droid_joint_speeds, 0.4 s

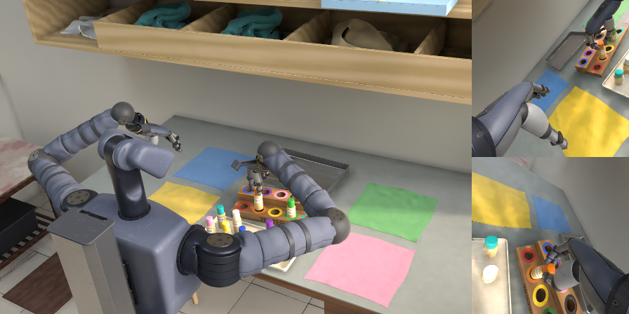R joints 78 34 -68 101 74 -71 15, 553 -44 112, 0 0 -100, 64 77 0, 15, tips 15 31 124, 24 60 125, 6 62 126, -10 43 56, -22 41 51. L joints 92 70 -63 121 86 -83 32, 470 260 222, 0 0 -100, -94 34 0, 96, tips 15 12 123, 21 -106 124, 4 -106 125, -13 -107 122, -28 -104 102. Torso joints 572. Base. Camera -686 -818 1128, 71 48 -52, 51 -85 -10

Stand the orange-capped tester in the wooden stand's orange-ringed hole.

[-0.02, 0.00, -0.01, 0.01, -0.02, 0.02, 0.00, 1.00, 0.000, 0.000, 0.000, 0.000, 0.000, 0.000, 0.000, 0.000, 0.000, 0.000, 0.000, 0.000, 0.000, 0.000, 0.000, 0.00, 0.00, 0.00, 0.00, 0.00, 0.00, 0.00, 0.00, 0.000, 0.000, 0.000, 0.000, 0.000, 0.000, 0.000, 0.000, 0.000, 0.000, 0.000, 0.000, 0.000, 0.000, 0.000, 0.000, 0.000, 0.000, 0.000]
